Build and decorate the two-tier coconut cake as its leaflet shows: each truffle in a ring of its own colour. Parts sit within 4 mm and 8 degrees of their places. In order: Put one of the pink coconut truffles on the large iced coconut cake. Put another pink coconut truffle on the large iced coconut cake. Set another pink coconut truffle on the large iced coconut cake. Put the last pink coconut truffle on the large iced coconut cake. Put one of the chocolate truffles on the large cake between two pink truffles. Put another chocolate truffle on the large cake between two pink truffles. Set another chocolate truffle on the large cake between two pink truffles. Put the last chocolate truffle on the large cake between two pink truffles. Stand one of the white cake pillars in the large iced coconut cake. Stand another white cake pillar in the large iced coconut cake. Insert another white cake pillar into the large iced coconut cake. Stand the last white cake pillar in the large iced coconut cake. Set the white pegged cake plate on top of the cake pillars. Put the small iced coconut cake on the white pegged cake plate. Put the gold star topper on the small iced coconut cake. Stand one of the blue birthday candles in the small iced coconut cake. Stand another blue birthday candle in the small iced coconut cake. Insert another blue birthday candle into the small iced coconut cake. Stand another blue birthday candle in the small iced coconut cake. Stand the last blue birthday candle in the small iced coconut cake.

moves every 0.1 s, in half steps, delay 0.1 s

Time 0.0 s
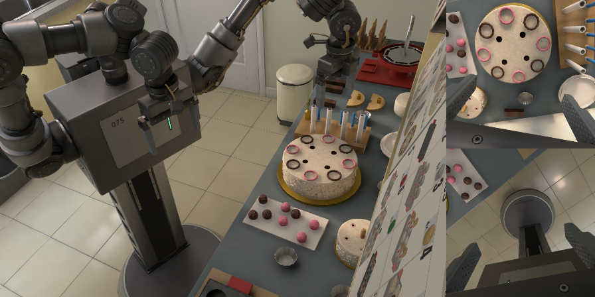C542 R457639422500600500421500438110e393561397 L560652469500600500578500562110e533577526

hold
B495500500
B484500500
B468500500
B454500500
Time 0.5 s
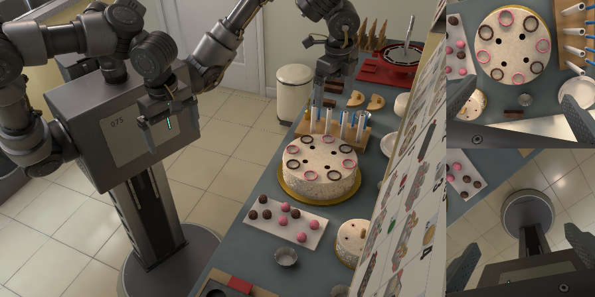C542 R456639424500600501421500438110e392561399 L558652470500600501578500562110e531577528

B445500500
B441500500
B441500500
L503502496 B448500500
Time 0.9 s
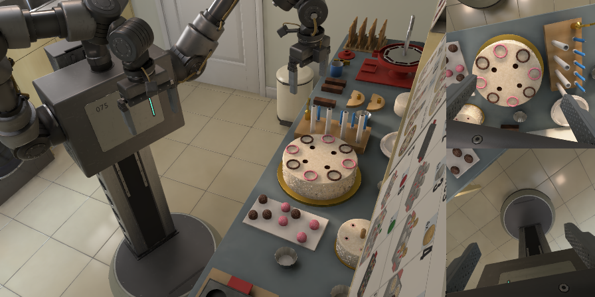C542 R440638443500600500421500438110e379561416 L543651490500600500578500562110e518577544

B460500500
B476500500
B491500497
B500500488
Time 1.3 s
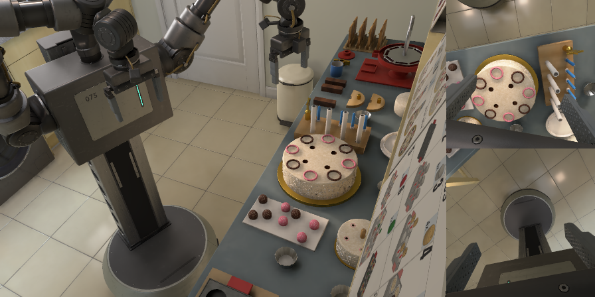C542 R431638455501600499421500438110e369561429 L534651502500600500578500562110e508577558

B502500473
L501502494 B500500456
R492498501 L494496499 B500500442
L492494499 B500500433
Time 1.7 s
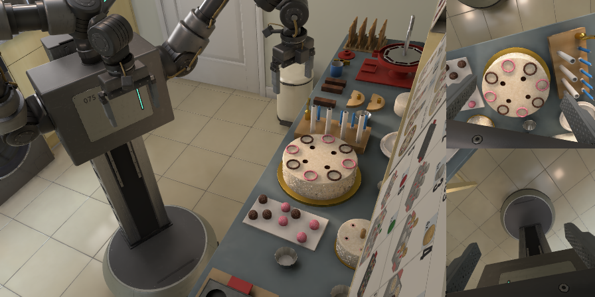C542 R427639449500600500416500446110e363561430 L533652487500600500584500555110e510577549

B500500427
B499500424
B500500427
B500500434
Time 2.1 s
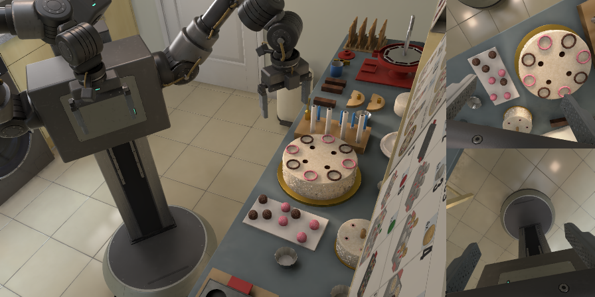C542 R412639442500600500407500464110e346561436 L524652456500600500593500537110e514577523

B500500443
B500500456
B500500472
R504500501 L504502503
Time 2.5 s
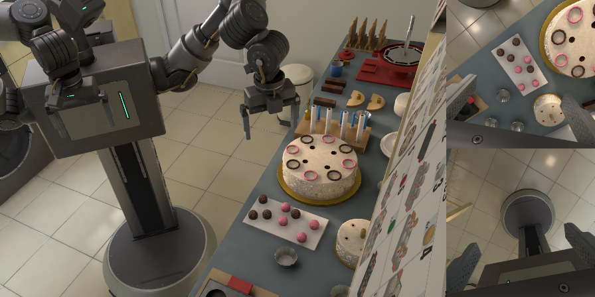C542 R400639438500600500402500478110e333561443 L512652436500600500598500522110e513577501

L505502505
hold
hold
hold
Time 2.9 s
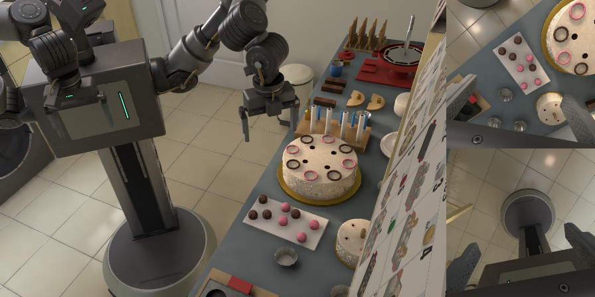C542 R400638439500600500402500479110e332561444 L513652436500600500598500521110e513577499

hold
hold
hold
L502502500500500500460
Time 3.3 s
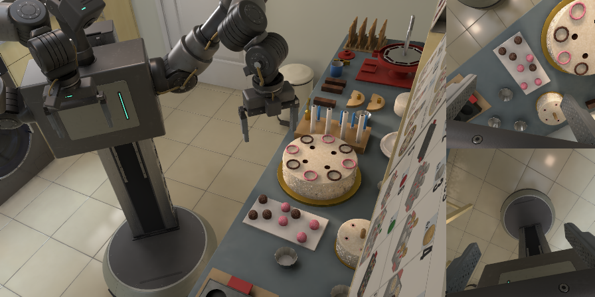C542 R400639438500600500402500479110e332561444 L512652436500600500598500521110e513577499

L502516500500500500460
L504536499500500500460
L510570500500500500460
L516596498500500500460
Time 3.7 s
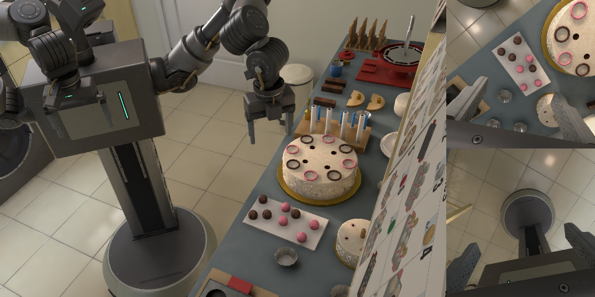C542 R400639438500600500402500479110e332561444 L513656435500600500598500521076e515578499

L521618497500500500464
L521624497
L519630497
L519628497498502500500
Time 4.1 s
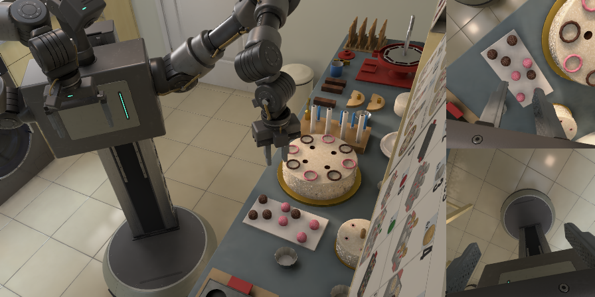C542 R400639438500600500402500479110e332561444 L517678435500600501598500521033e523588495

L519628497
L521624497
L518612499
L514594498
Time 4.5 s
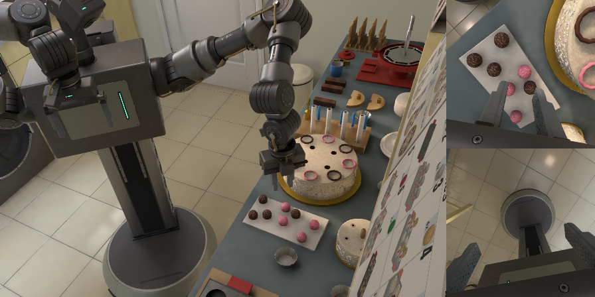C542 R400639438500600500402500479110e332561444 L520702434500600500598500520033e530601489

L508566499
L506542499
hold
L502506500
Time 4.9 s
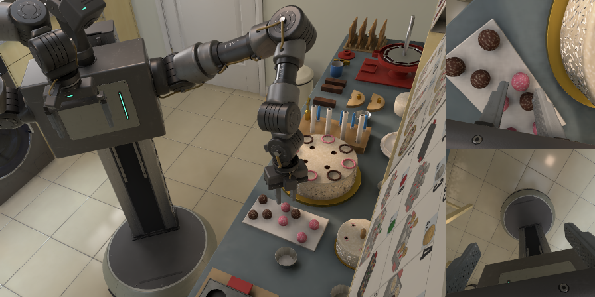C542 R400639438500600500402500479110e332561444 L522715434500600500598500520033e532609484

L500500500
hold
hold
L498506500
L498516498
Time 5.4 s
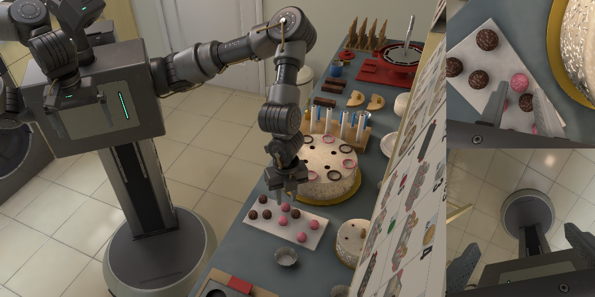C542 R400639438500600500402500479110e332561444 L523715434500600500598500520033e533609484

L498530498
L498536500
L498532500
L498522500
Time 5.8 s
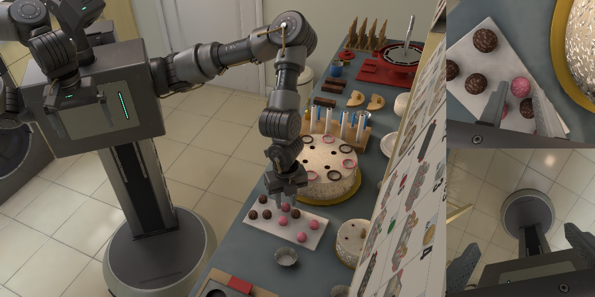C542 R400639438500600500402500479110e332561444 L522720434500600500598500520033e533612482

L500510500
hold
hold
L500498500500500500497
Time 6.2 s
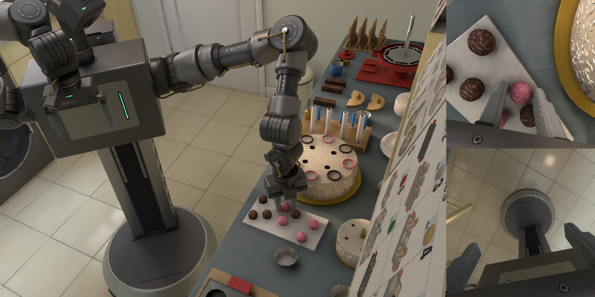C542 R400639438500600500402500479110e332561444 L522723434500600500598500520033e533614481

hold
hold
L500500500500500500497
hold
L500500500500500500497
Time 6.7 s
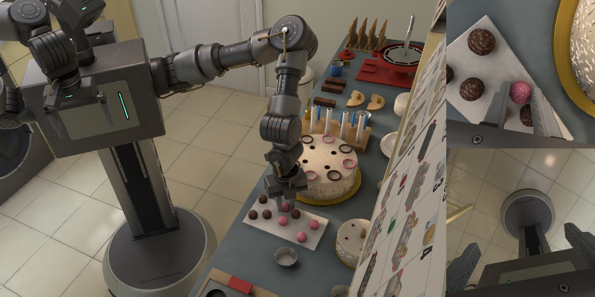C542 R400639438500600500402500479110e332561444 L522722434500600500598500520027e533613481

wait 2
L500498500
L500486500
L500470502
L503442507
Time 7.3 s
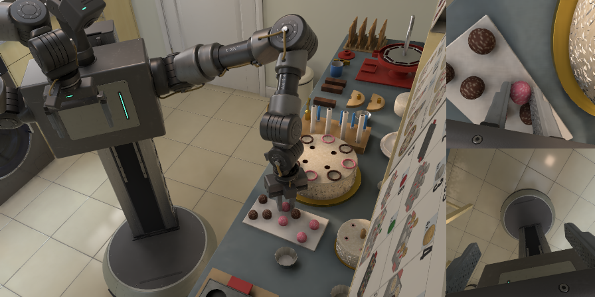C542 R400639438500600500402500479110e332561444 L522721434500600500598500520026e533613481

L508418513
L520402527
L533404546
L549418564e512484595
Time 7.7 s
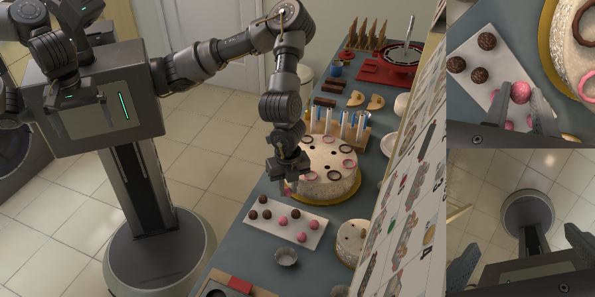C542 R400639438500600500402500479110e332561444 L525706437500600499598500520026e533606489

L561438580
L567462589e513506601
L571480594e504500594
L572492596e493490584
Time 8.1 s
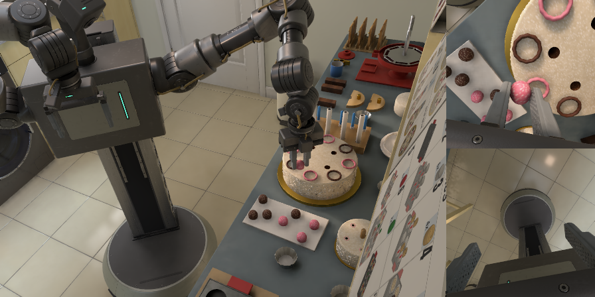C542 R400639439500600500402500479110e332561444 L536695452500600499598501520026e535605508

L574498596e492494582
L574500596502500498500
L574502598
L574508596
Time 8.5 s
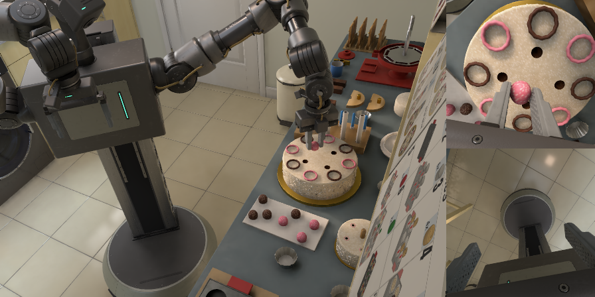C542 R400639438500600500402500479110e332561444 L549694469500600499598501520026e534605525

L569516591
L556532573
L539542550
L520544525
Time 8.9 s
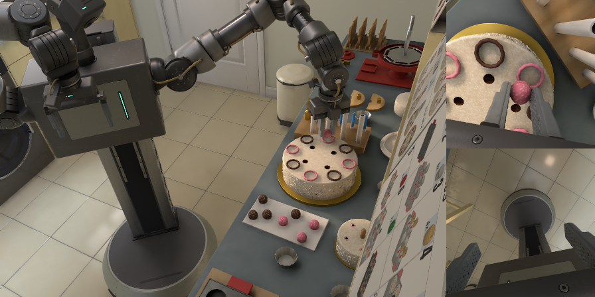C542 R400638439500600500402500479110e332561444 L561698485499600500598501520026e533606535

L509532509
L502518502
hold
hold
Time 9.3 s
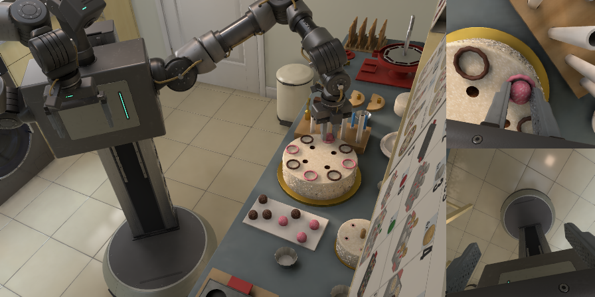C542 R400639438500600500402500479110e332561444 L563704487500600500598500520026e534610536

hold
hold
L500500500500500500507
hold
L498498500
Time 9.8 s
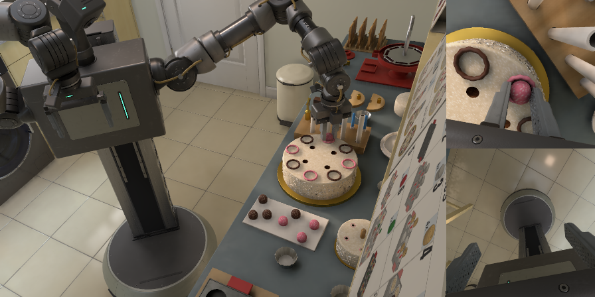C542 R400639438500600500402500479110e332561444 L563704487500600500598500520026e535610536

hold
L500490500
L500478500
L497456493500502500500
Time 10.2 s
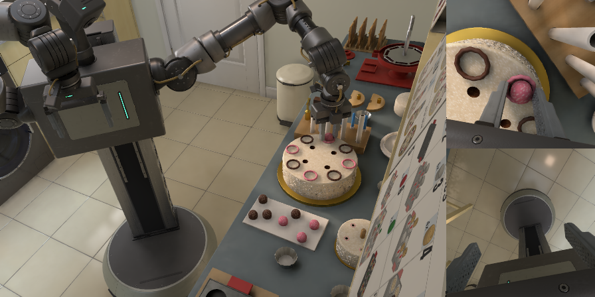C542 R400639438500600500402500479110e332561444 L563703487500600500598500520033e534610536

L486438484500504500500
L470442459500508500500
L450472430500514500500e502484458
L436502403500518500500e514498435
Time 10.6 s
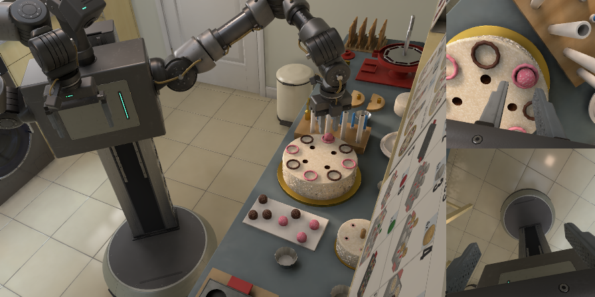C542 R400638439500600500402500479110e332561444 L561694484500600500598500518033e532605535

L431520394500520500500e516504422
L431522394500520500500
L429520394500520502500
L429516396500520502500
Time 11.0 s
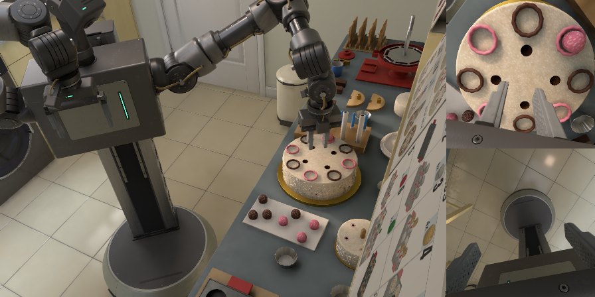C542 R400639438500600500402500479110e332561444 L548696465501600500600499506033e535604521

L429518394498520500500
L429520394498520500500
L429520394498520502500
L431524396498520502500
